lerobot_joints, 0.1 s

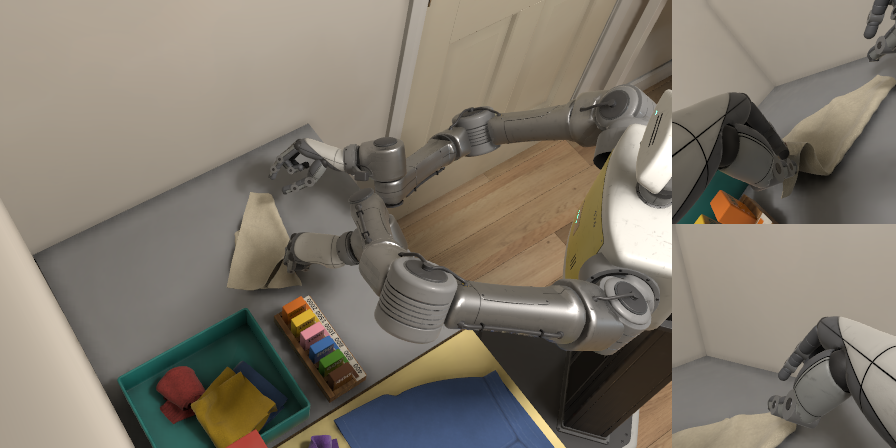R joints 42 22 -46 102 -13 -65 104, 744 -4 99, 57 52 -63, 82 -44 38, 11, tips 15 31 134, 16 71 136, 7 47 80, -11 44 71. L joints 110 50 -116 112 -138 63 -63, 660 161 62, 29 5 -95, -94 -15 -30, 0, tips 18 -45 134, 18 -58 134, 7 -49 67, -11 -46 60. Torso joints 577. Base. Camera 452 919 1504, 9 -52 -85, -96 -26 6
{"right_j1.pos": 41.8, "right_j2.pos": 21.6, "right_j3.pos": -46.1, "right_j4.pos": 102.3, "right_j5.pos": -13.4, "right_j6.pos": -64.9, "right_j7.pos": 104.0, "right_grip.pos": 11, "right_thumb_x.pos": 15.4, "right_thumb_y.pos": 31.2, "right_thumb_z.pos": 133.8, "right_index_x.pos": 16.5, "right_index_y.pos": 70.7, "right_index_z.pos": 136.0, "right_middle_x.pos": 6.6, "right_middle_y.pos": 47.0, "right_middle_z.pos": 80.0, "right_ring_x.pos": -10.7, "right_ring_y.pos": 43.7, "right_ring_z.pos": 71.1, "left_j1.pos": 109.6, "left_j2.pos": 49.6, "left_j3.pos": -116.0, "left_j4.pos": 112.2, "left_j5.pos": -138.3, "left_j6.pos": 63.1, "left_j7.pos": -63.1, "left_grip.pos": 0, "left_thumb_x.pos": 17.7, "left_thumb_y.pos": -45.0, "left_thumb_z.pos": 133.5, "left_index_x.pos": 17.7, "left_index_y.pos": -58.5, "left_index_z.pos": 134.4, "left_middle_x.pos": 7.3, "left_middle_y.pos": -49.0, "left_middle_z.pos": 67.4, "left_ring_x.pos": -10.9, "left_ring_y.pos": -46.2, "left_ring_z.pos": 60.2, "t1.pos": 577.5, "forward.pos": 0.0, "left.pos": 0.0, "turn_left.pos": 0.0}

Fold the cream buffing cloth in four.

{"right_j1.pos": 46.6, "right_j2.pos": 25.0, "right_j3.pos": -48.1, "right_j4.pos": 103.0, "right_j5.pos": -2.4, "right_j6.pos": -68.0, "right_j7.pos": 97.7, "right_grip.pos": 12, "right_thumb_x.pos": 15.2, "right_thumb_y.pos": 30.4, "right_thumb_z.pos": 133.9, "right_index_x.pos": 16.2, "right_index_y.pos": 71.7, "right_index_z.pos": 136.2, "right_middle_x.pos": 6.6, "right_middle_y.pos": 46.9, "right_middle_z.pos": 79.9, "right_ring_x.pos": -10.8, "right_ring_y.pos": 43.6, "right_ring_z.pos": 70.8, "left_j1.pos": 109.0, "left_j2.pos": 49.3, "left_j3.pos": -115.8, "left_j4.pos": 113.0, "left_j5.pos": -138.0, "left_j6.pos": 63.3, "left_j7.pos": -62.4, "left_grip.pos": 0, "left_thumb_x.pos": 18.7, "left_thumb_y.pos": -59.0, "left_thumb_z.pos": 128.4, "left_index_x.pos": 20.0, "left_index_y.pos": -44.4, "left_index_z.pos": 128.6, "left_middle_x.pos": 7.2, "left_middle_y.pos": -49.1, "left_middle_z.pos": 67.4, "left_ring_x.pos": -10.9, "left_ring_y.pos": -45.7, "left_ring_z.pos": 60.4, "t1.pos": 577.4, "forward.pos": 0.0, "left.pos": 0.0, "turn_left.pos": 0.0}
